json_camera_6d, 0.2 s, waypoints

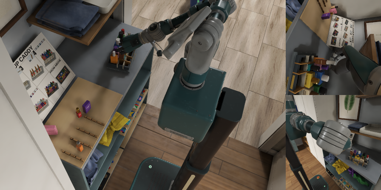R -104 -239 1525, -51 -3 86, -75 51 -42, 8, tips 15 36 124, 23 60 125, 6 58 125, -10 43 56, -22 42 51. Base. Camera 1321, 6 -54 -84
{"arm": {"position": [-0.104, -0.239, 1.525], "rotation": [0.421, 0.862, 0.283, -0.751, 0.506, -0.424], "gripper": 0.008, "thumb": [0.015, 0.036, 0.124], "index": [0.023, 0.060, 0.125], "middle": [0.006, 0.058, 0.125], "ring": [-0.010, 0.043, 0.056], "little": [-0.022, 0.042, 0.051]}, "base": [0.000, 0.000, 0.000]}

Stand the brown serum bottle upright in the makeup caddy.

{"arm": {"position": [-0.105, -0.231, 1.542], "rotation": [0.423, 0.862, 0.280, -0.749, 0.507, -0.427], "gripper": 0.000, "thumb": [0.016, 0.051, 0.119], "index": [0.022, 0.051, 0.122], "middle": [0.006, 0.051, 0.122], "ring": [-0.010, 0.042, 0.056], "little": [-0.021, 0.041, 0.051]}, "base": [0.000, 0.000, 0.001]}
